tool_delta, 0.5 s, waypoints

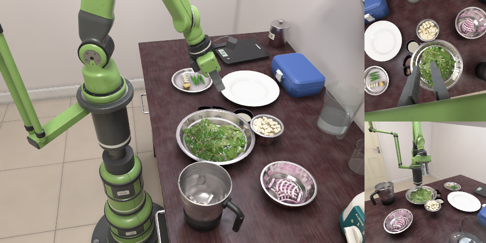R 113 565 757, 44 90 3, 16 -4 -99, 24. Camera 771, 0 68 73, 100 0 0

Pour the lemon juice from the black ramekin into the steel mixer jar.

R511462537500500500500
